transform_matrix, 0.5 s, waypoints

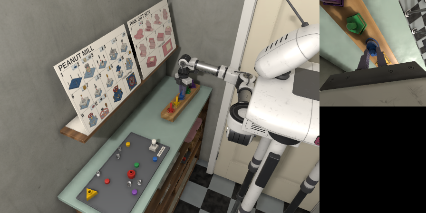R 653 -381 92, 0 0 -100, -90 44 0, 21. Base. Camera 233 817 1015, 34 -69 -64, -90 -44 1
matrix: -0.445 -0.896 -0.002 0.653 -0.896 0.445 0.000 -0.381 0.001 0.002 -1.000 0.092; gripper: 0.021
base: 0.000 0.000 0.000

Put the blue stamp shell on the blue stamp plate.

matrix: -0.445 -0.896 -0.002 0.653 -0.896 0.445 -0.001 -0.381 0.001 0.001 -1.000 0.080; gripper: 0.032
